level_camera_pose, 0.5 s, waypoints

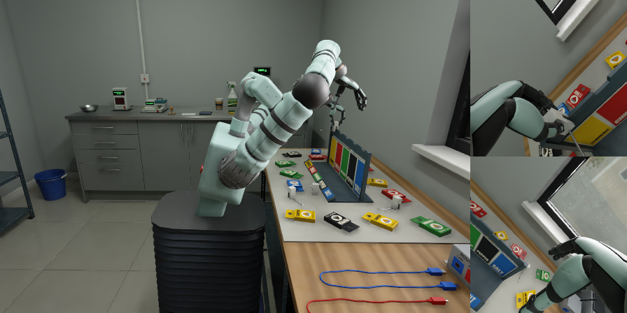R 398 158 989, 0 100 0, 100 0 -2, 81, tips 13 -10 103, 18 89 104, 3 90 105. L 506 299 1364, 0 100 3, -100 0 1, 15, tips 13 -24 105, 19 -52 105, 3 -52 105. Base. Camera 538, 0 33 94, 100 0 0
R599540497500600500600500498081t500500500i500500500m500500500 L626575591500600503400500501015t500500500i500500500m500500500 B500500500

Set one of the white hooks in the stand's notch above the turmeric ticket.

R599539497500600500600500498081 L626580591501600502400501502001t501495499i499503499m500502499
